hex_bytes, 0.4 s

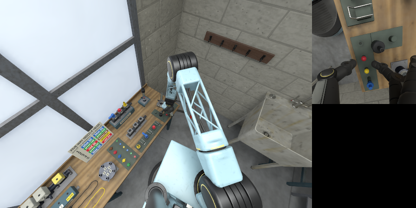R 114 1101 554, -2 100 2, -62 -3 79, 42, tips 0 -34 176, 30 124 157, 0 32 178, -30 124 157. Base. Head 27 59. Camera 1172, 0 86 51, 100 0 0

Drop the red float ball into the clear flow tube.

7F6807963800800800CB980084B7FE8008008008007B1801800800800800800800800800
